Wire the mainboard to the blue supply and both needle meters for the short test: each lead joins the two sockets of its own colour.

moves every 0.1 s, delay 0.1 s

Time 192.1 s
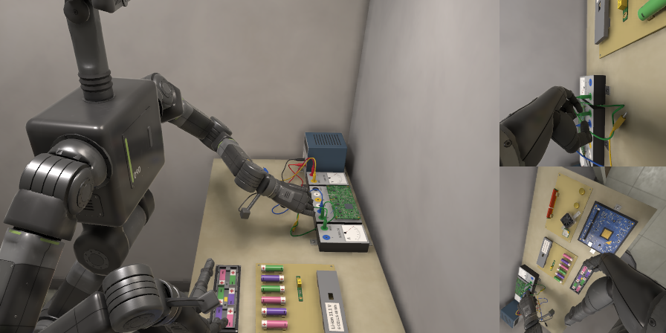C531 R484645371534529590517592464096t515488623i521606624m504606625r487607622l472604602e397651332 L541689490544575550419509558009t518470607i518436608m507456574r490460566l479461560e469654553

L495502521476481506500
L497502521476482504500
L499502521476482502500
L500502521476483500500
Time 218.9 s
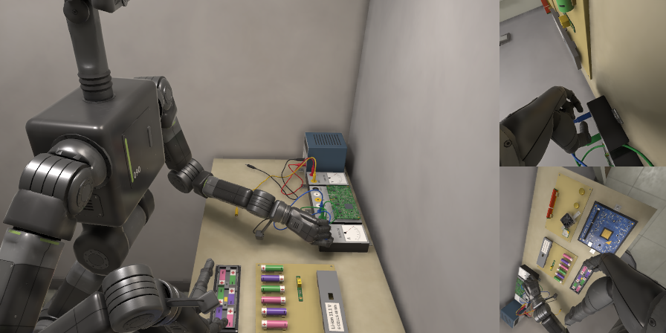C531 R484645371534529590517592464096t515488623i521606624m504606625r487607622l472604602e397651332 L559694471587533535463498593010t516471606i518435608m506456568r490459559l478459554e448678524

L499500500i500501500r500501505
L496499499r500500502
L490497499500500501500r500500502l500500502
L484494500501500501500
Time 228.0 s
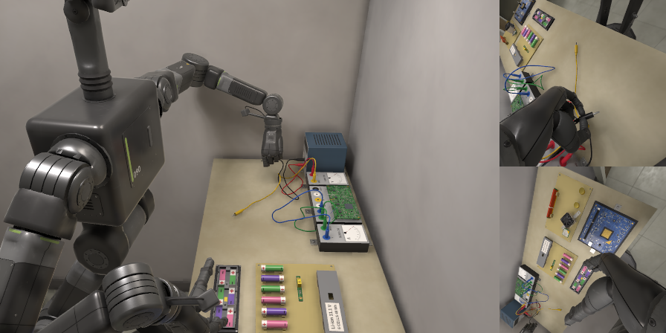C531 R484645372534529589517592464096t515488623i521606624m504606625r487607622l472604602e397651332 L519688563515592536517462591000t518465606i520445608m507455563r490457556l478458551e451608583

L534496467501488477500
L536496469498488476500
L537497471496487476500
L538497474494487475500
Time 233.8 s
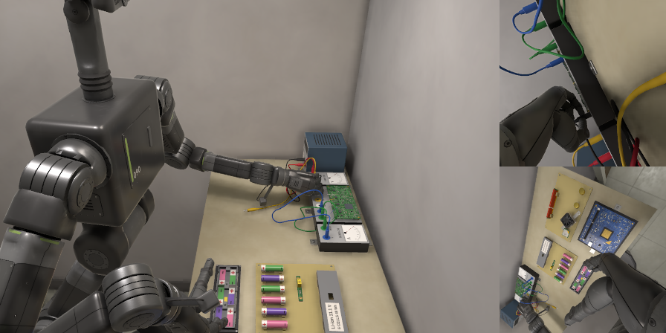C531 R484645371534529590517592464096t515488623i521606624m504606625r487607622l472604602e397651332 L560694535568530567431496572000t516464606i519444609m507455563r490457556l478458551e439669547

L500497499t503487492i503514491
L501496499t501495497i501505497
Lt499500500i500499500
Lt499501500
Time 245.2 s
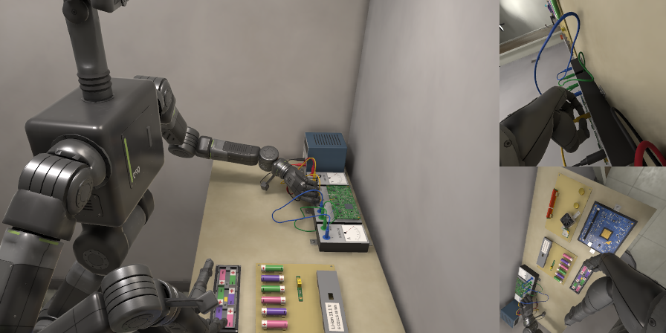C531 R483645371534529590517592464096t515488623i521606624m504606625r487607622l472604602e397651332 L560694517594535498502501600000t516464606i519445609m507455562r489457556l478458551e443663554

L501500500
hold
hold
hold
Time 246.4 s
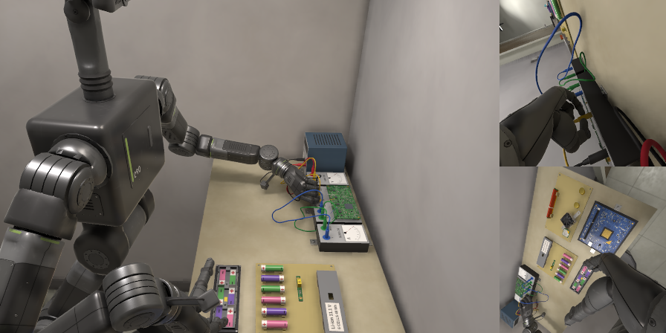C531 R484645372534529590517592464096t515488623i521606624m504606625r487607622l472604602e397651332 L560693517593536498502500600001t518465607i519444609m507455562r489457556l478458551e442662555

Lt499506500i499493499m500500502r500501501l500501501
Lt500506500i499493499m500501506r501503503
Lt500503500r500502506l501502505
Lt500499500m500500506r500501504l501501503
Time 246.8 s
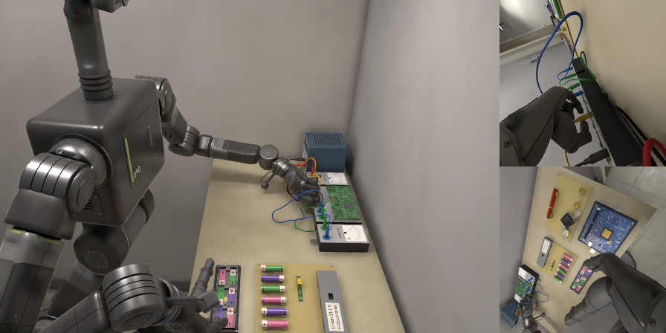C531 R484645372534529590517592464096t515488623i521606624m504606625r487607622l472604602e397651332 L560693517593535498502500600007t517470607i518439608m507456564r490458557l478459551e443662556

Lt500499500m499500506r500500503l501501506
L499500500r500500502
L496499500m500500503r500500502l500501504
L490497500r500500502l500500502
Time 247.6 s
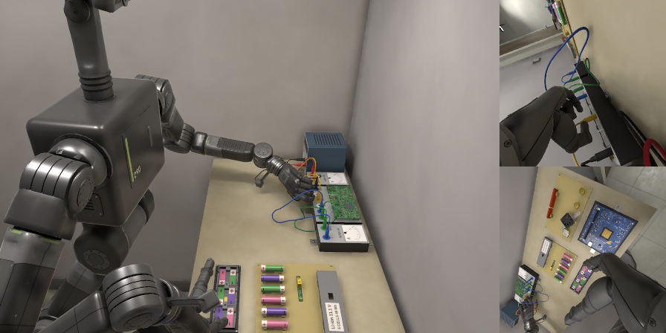C531 R484645372534529590517592464096t515488623i521606624m504606625r487607622l472604602e397651332 L555691517593536498502500600010t517471607i518435608m506456574r490460565l478461559e437660559

L468485506500492508500e485450541
L477490505500490510500e498448538
L487493501499492509500e502468521
L494496500498493508500e493500500
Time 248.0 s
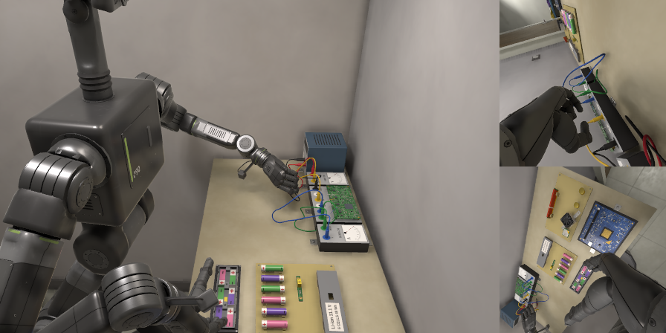C531 R483645372534529590517592464096t515488623i521606624m504606625r487607622l472604602e397651332 L541685520590544506493499600010t517471607i518435608m506457574r490460566l478461560e430643573

L494497502498492508500e484521486
L493498505498490510500t500503500i499497500
L490497506497486514500t499508500i498492499
L488496508495482518500t498510500i498488499
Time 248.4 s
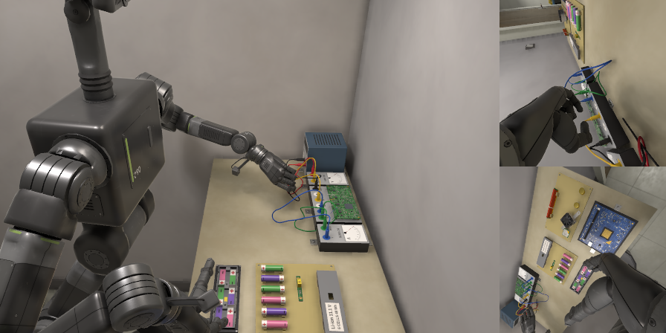C531 R484645372534529590517592464096t515488623i521606624m504606625r487607622l472604602e398651332 L538685521583554514483500599011t517471607i518435608m506457574r490460566l478461560e426647570

L486496509494478521500t498509501
L486495509492478520500t499505500
L486495509491478520500t500503500i500499500
L486495509489479519500e507511489
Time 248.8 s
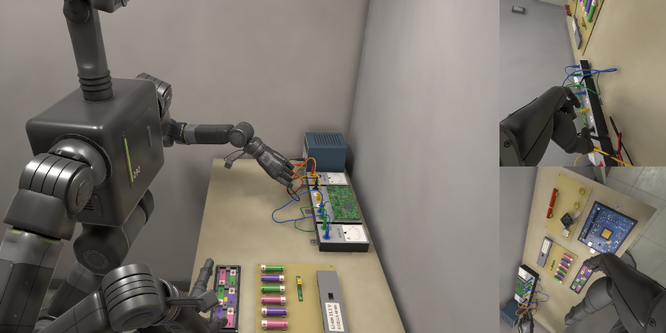C531 R484645372534529590517592464096t515488623i521606624m504606625r487607622l472604602e398651332 L531684525561574529458500591027t515482607i516423607m506457574r490460566l478461560e423658561

L486495509488479518500
L485496508486479517500
L485496508486479516500
L486495509485479515500
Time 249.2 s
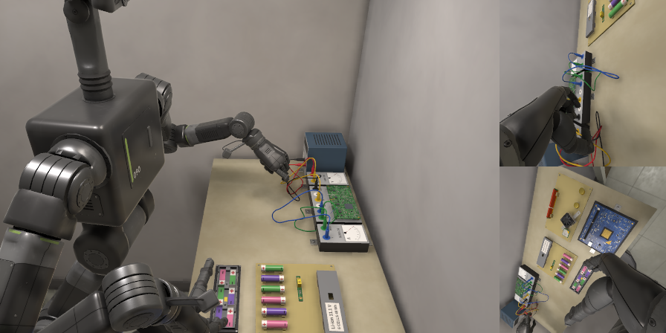C531 R484645372534529590517592464096t515488623i521606624m504606625r487607622l472604602e397651332 L524683529532590529434500575028t516483607i516423607m506457574r490460566l478461560e425661557

L488496508483479514500
L491497507483480513500
L494498505484482510500
L496499503488486508500
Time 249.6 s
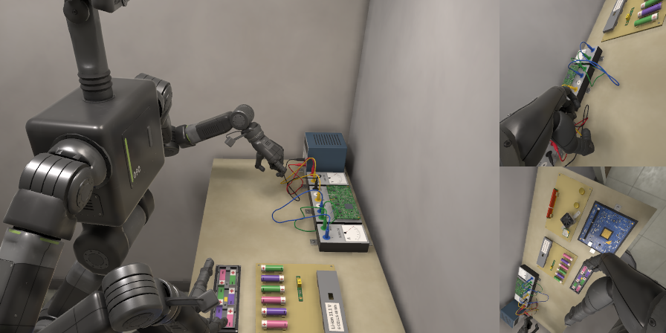C531 R484645372534529590517592464096t515488623i521606624m504606625r487607622l472604602e397651332 L518681531510598515417500556028t516483607i516423607m506457574r490460566l478461560e426663555

L498500501492491505500
L501500500496496502500
hold
hold
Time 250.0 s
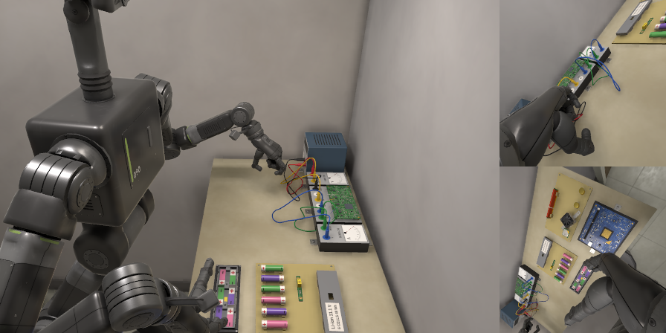C531 R484645372534529590517592464096t515488623i521606624m504606625r487607622l472604602e397651332 L516681532499600501409499541028t516483607i516423607m506457574r490460566l478461560e426665553

hold
hold
hold
hold
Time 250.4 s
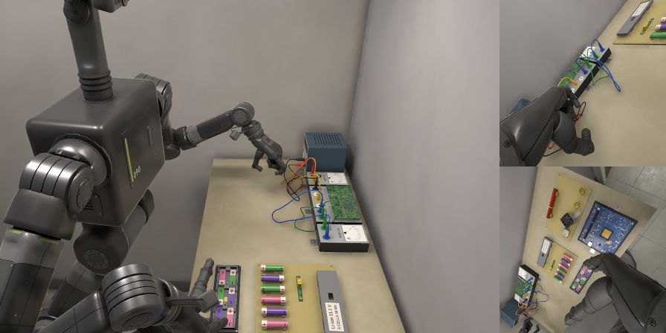C531 R484645372534529590517592464096t515488623i521606624m504606625r487607622l472604602e397651332 L516681532500600500409499541028t516483607i516423607m506457574r490460566l478461560e426665553

hold
hold
hold
hold
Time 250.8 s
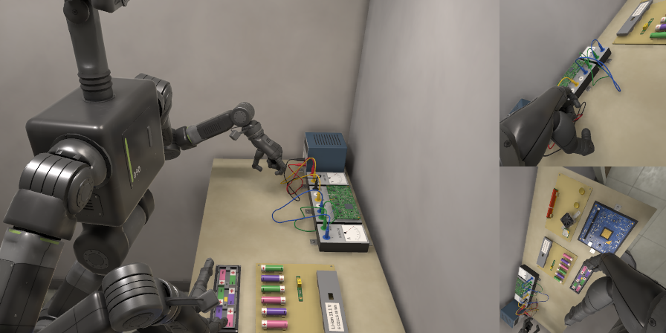C531 R484645372534529590517592464096t515488623i521606624m504606625r487607622l472604602e397651332 L516681532500600501409499541028t516483607i516423607m506457574r490460566l478461560e426665553

done
